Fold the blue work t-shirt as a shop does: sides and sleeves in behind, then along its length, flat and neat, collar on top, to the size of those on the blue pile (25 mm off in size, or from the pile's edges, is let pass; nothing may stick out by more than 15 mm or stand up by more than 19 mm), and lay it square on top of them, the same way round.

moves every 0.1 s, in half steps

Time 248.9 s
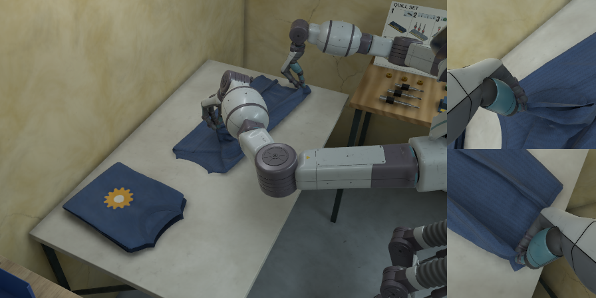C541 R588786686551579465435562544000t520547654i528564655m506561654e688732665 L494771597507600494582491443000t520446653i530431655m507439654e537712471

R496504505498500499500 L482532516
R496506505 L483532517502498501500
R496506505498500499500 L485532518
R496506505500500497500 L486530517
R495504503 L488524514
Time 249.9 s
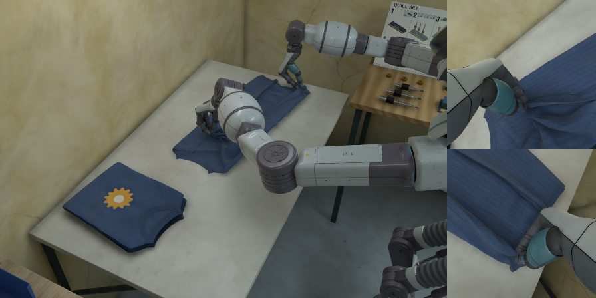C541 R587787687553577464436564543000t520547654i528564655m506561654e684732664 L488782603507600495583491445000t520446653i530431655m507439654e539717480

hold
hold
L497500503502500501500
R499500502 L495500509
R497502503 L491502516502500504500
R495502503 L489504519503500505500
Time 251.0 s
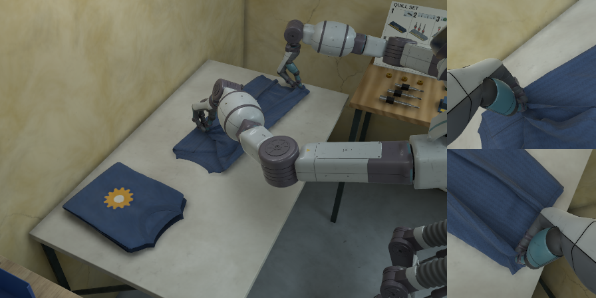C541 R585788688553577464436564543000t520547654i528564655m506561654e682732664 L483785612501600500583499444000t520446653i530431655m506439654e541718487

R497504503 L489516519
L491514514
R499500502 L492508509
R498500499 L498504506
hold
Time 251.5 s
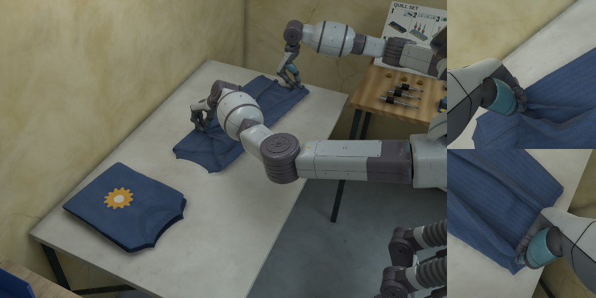C541 R585788689553577464436564543000t520547654i528564655m506561654e681732664 L481787615500600500583500444000t520446653i530431655m506439654e542720491

L500500500
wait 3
L504494495
L508488491
L513478488
L518472484
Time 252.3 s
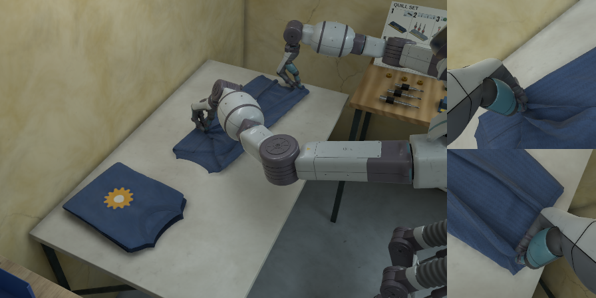C541 R585788689553577464436564543000t520547654i528564655m506561654e681732664 L483785613500600500583500444000t520446653i530431655m507439654e541719489

L524464478
L528460473498502499500
L532456472
L532456472e487476460
L532458475e489476460
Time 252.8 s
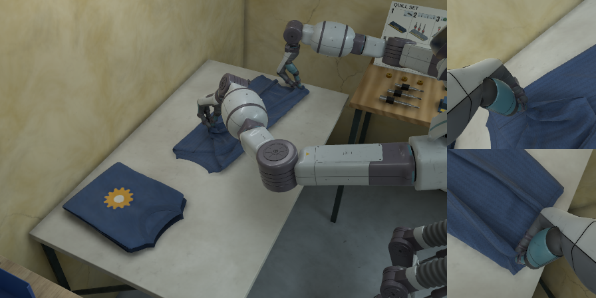C541 R585788689553577464436564543000t520547654i528564655m506561654e681732664 L490775607500600500583500444000t520446653i530431655m506439654e538715479

L532458475e491478464
L533460473e492482462
L533460473500502500500e491480467
L533462473
L533458473
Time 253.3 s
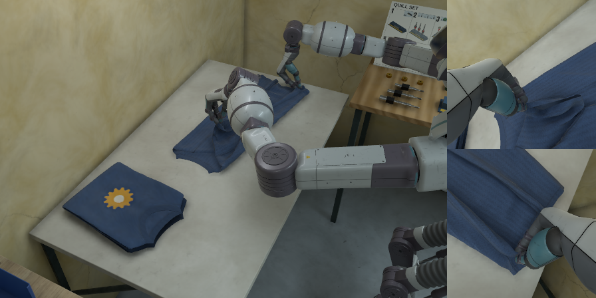C541 R585788689553577464436564543000t520547654i528564655m506561654e681732664 L498765600499600500582501443000t520446653i530431655m506439654e536711469

L534458471
L535456474
L535454474498502499500
L536454473
L536454473e496472473
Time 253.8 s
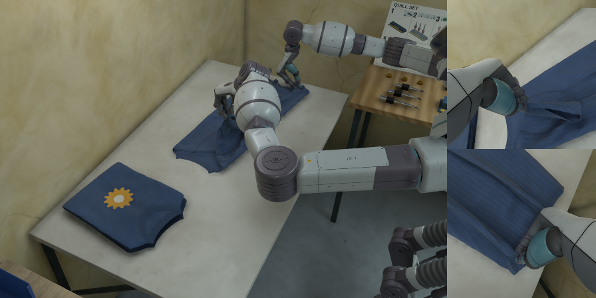C541 R585788689553577464436564543000t520547654i528564655m506561654e681732664 L506754593499600500582501442000t520446653i530431655m506439654e535707461

L537456474
L537458474
L539464472
L540470474498502499500
L542478472
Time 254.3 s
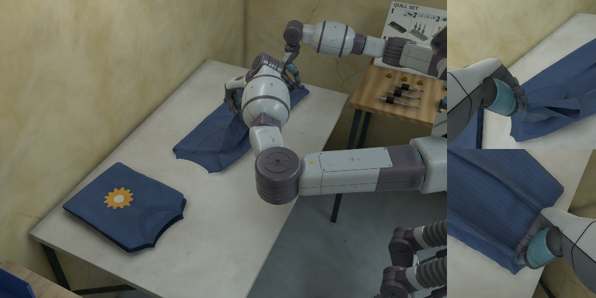C541 R585788689553577464436564543000t520547654i528564655m506561654e681732664 L516744587499600500581501442000t520446653i530431655m507439654e535702455

L542488472e499488476
L544498472
L544506472
L547510472
L545514475
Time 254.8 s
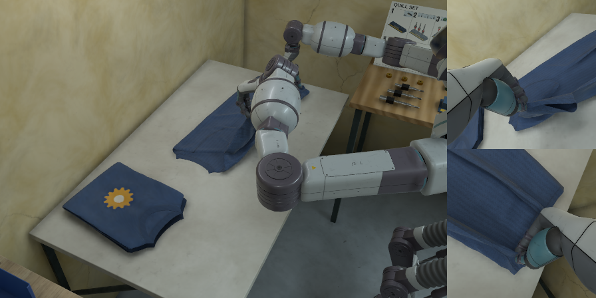C541 R585788689553577464436564543000t520547654i528564655m506561654e681732664 L527744579499600500581500442000t520446653i530431655m506439654e535702449

L539516478
L527516483
L519512490
L509506495
L504502498e500494497
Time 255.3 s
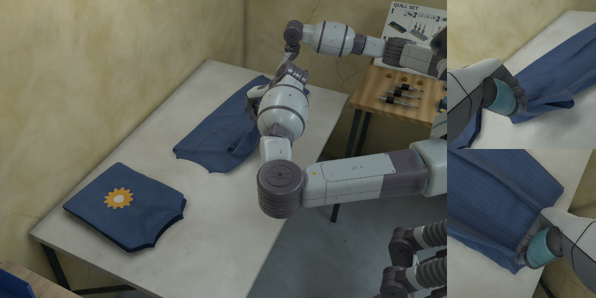C541 R585788689553577464436564543000t520547654i528564655m506561654e681732664 L534747575500600500581500442000t520446653i530431655m506439654e535704446

hold
hold
hold
hold
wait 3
L495502503
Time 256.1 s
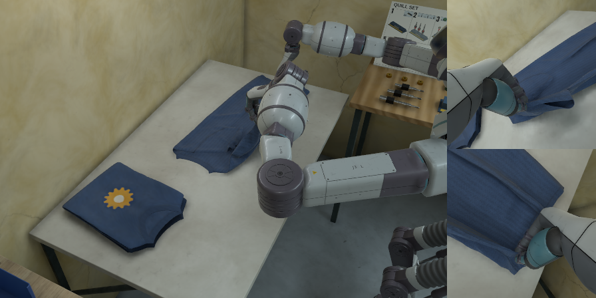C541 R585788689553577464436564543000t520547654i528564655m506561654e681732664 L534747575500600499581500442000t520446653i530431655m506439654e535703446

L488504508
L478508513
L470510517
L465516520
L459520523
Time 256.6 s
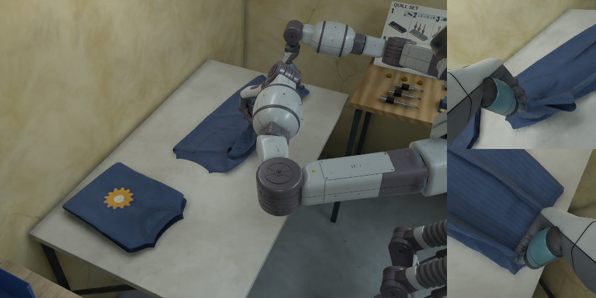C541 R585788689553577464436564543000t520547654i528564655m506561654e681732664 L527750579500600499581499442000t520446653i530431655m507439654e535704448

L459524523e499504517
L459526523
L464528522
L465532520
L465534520
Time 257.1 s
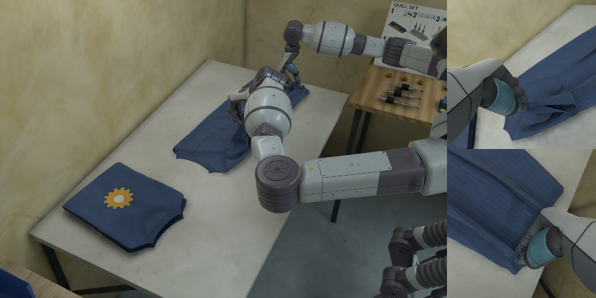C541 R585788689553577464436564543000t520547654i528564655m506561654e681732664 L518757585500600499581499442000t520446653i530431655m507439654e535707453

L465536520
L468538520
L468540520
L468540520e503514518
L466538521e502510520
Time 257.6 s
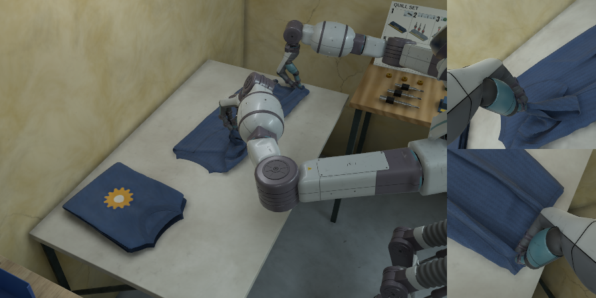C541 R585788689553577464436564543000t520547654i528564655m506561654e681732664 L509766590500600499581499442000t520446653i530431655m507439654e536712458

L466536521
L466538521
L466534521
L466536521
L465534523
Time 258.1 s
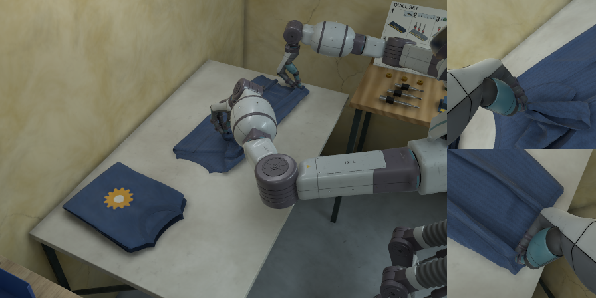C541 R585788689553577464436564543000t520547654i528564655m506561654e681732664 L501776596500600499581499442000t520446653i530431655m507439654e537715464

L467532524
L467532524e506512531
L466534521e505508528
L471530522
L475526518
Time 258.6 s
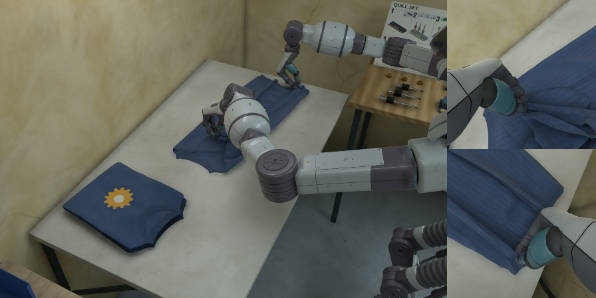C541 R585788689553577464436564543000t520547654i528564655m506561654e681732664 L493784601500600499581499441000t520446653i530431655m507439654e538718472

L482518516
L485512508
L493506505
hold
hold
L500500500
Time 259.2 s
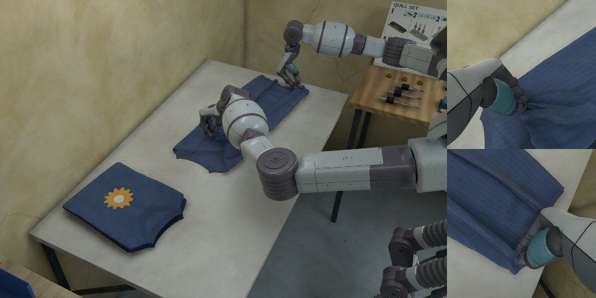C541 R585788689553577464436564543000t520547654i528564655m506561654e681732664 L490786603500600499581500442000t520446653i530431655m507439654e539720475

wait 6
Rt503519493i501487495m500498498 Lt503485494i500512495m500502498
R499498502t502505497i501503500m500508500 L497500500t502500498i500501498m499491501
Rt501490499i501514500m500520501 L496500502t502514500i500488500m499483501
R499496502t501486499i500516499m500517500 L493502505t501521501i500485500m500480501
R500496500t501484500i500520498m500515501 L495502506t500522501i500485501m500486500
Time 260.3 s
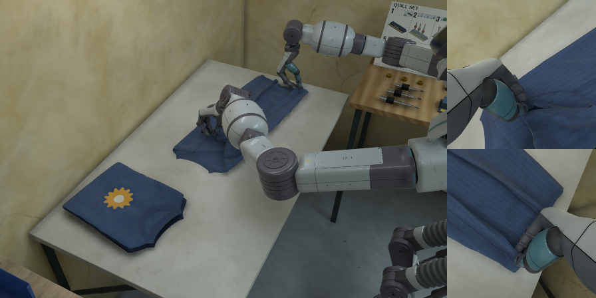C541 R585788689553577464436564543014t521540653i530573655m506577654e681732664 L490786604500600499581500442013t522456653i530422655m506424655e539720476

R499494502t500491500i500512499m500508500 L493502505t500513500i500493500m500492500
R499494502m500505501 L492500504t500505500
R497492500 L491502505
R497494500 L492502506
R497494500 L492502506
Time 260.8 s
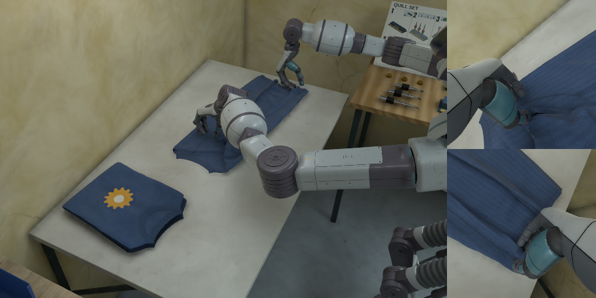C541 R584786689553577464436564543033t521531653i530585654m506585655e681731664 L488786605500600499581500442033t521469654i530415655m506416655e539720478

R499496502 L493500505
R499494502 L493500505
hold
L497500503
R500500500
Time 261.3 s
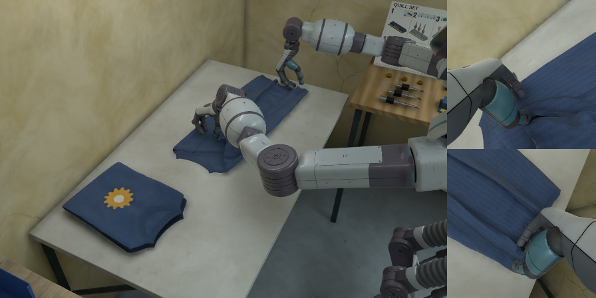C541 R584785689553577464436564543033t521531653i530585654m506585655e680731664 L486786606500600499581500442033t521469654i530415655m506416655e540720479

hold
hold
R493500505 L496500502
R484498510 L491500505
R473498517 L484498510
R468496523 L481496513
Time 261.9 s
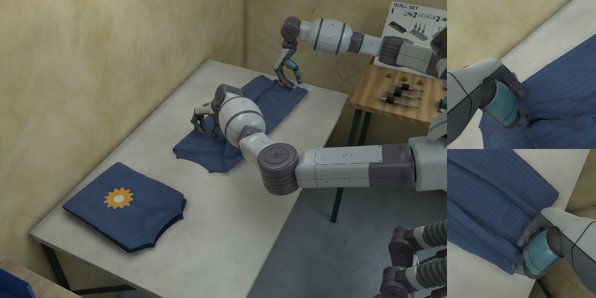C541 R582785691553577464436564542033t521531653i530585654m506585655e676731663 L485786607500600499581500442033t521469654i530415655m506416655e540720481

R463492526 L477490515
R461488528 L477486515e502484523
R466486521502500501500 L483480511
R476482516505500504500 L489478507
R485476511506500508500 L493476505
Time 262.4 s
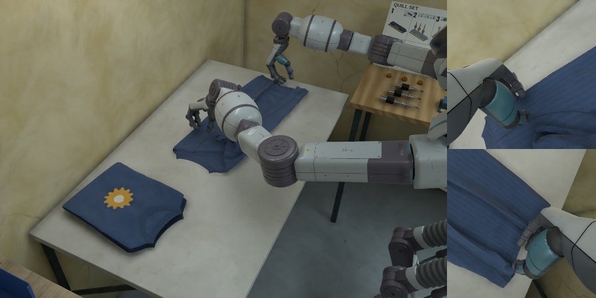C541 R573782697552577464436563543033t521531653i530585654m506585655e665728661 L480783610500600499581500442033t521469654i530415655m506416655e540717486

R491468508510500513500 L496468505
R495460506511500515500 L497460503
R496454505511500515500 L499454502
R495446503508500515500 L499450502
R496440502508500515500 L499448502e494470498
